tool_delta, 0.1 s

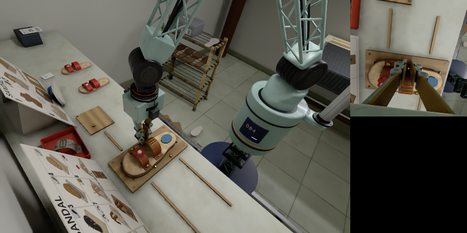R -43 627 458, 0 100 0, 69 0 72, 12. Camera 693, 11 72 69, 99 -15 0

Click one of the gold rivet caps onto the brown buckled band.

R500500500500500500518
